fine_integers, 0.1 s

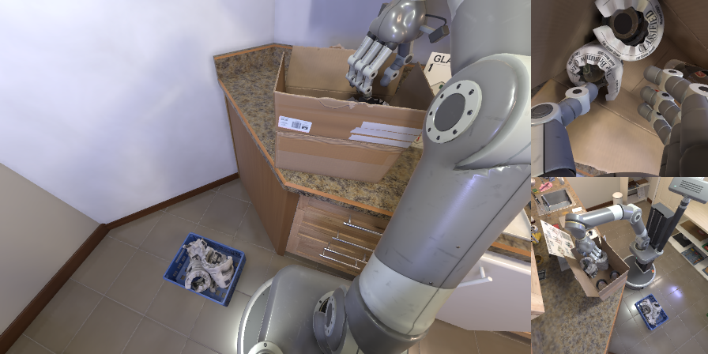R 603 47 1177, 0 1 -100, -62 78 0, 60, tips 0 -43 176, 30 41 178, 0 40 178, -30 40 178. Base. Camera 10 178 1460, 57 17 -80, 29 -96 0
60311,4709,117659,-10364,29620,86,5997,0,-4304,17600,3034,4056,17822,0,4024,17803,-3035,4017,17804,0,0,0

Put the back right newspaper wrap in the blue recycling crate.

61064,5164,113610,-7885,30392,84,5551,0,-4055,17600,3034,3907,17822,0,3875,17803,-3034,3867,17804,1,5,-3
